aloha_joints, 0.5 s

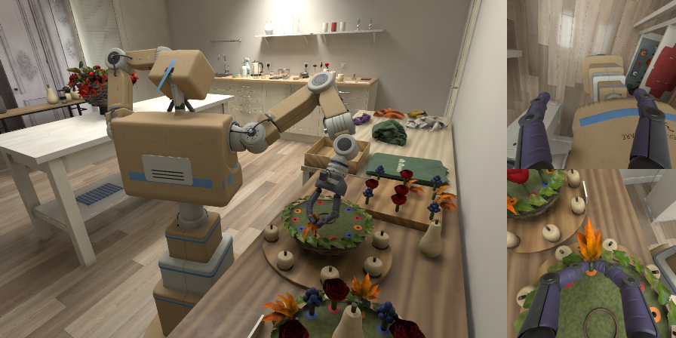R joints 142 44 66 122 20 33 10, -195 -524 158, -55 28 -79, 45 89 0, 2, tips 0 -10 145, 0 9 145. L joints 153 17 -94 110 -81 60 -84, 251 130 314, 0 0 -100, 0 -100 0, 126, tips 0 75 146, 0 -74 147. Torso joints 434. Base. Camera -900 -555 648, 87 27 -42, 27 -96 -4
[2.675, 0.294, -1.634, 1.917, -1.420, 1.040, -1.466, 1.00, 0.000, 0.075, 0.146, 0.000, -0.074, 0.147, 2.471, 0.764, 1.161, 2.121, 0.341, 0.584, 0.167, 0.01, 0.000, -0.010, 0.145, 0.000, 0.009, 0.145, 0.434, 0.000, 0.000, 0.000]

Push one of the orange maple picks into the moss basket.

[2.675, 0.294, -1.634, 1.917, -1.420, 1.040, -1.466, 1.00, 0.000, 0.075, 0.146, 0.000, -0.074, 0.147, 2.460, 0.818, 1.238, 2.115, 0.321, 0.530, 0.223, 0.00, 0.000, 0.000, 0.141, 0.000, -0.006, 0.138, 0.434, 0.000, 0.000, 0.000]
